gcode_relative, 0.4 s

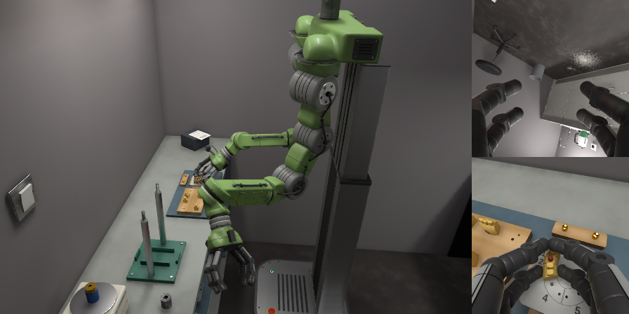R 507 -97 839, 73 27 -62, 35 -94 0, 0, tips 18 -8 146, 18 5 146, -18 14 147, -18 -16 147. L 285 611 956, -30 70 -65, -78 -57 -26, 66, tips 18 41 147, 18 -41 147, -18 -41 147, -18 41 147. Base. Camera 228 1288 1711, 7 -87 -48, -100 -9 1

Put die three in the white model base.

T1 G91 G1 X-0.5 Y0.3 Z-1.9 A0.0 B0.0 C0.0 S16.0
T1 M100 (thumb) 0.0 -13.7 2.7
T1 M100 (index) 0.0 17.2 2.8
T1 M100 (middle) 0.0 10.3 1.7
T1 M100 (ring) 0.0 -8.6 1.7
T2 G91 G1 X0.0 Y0.0 Z0.0 A0.0 B0.0 C0.0 S66.2
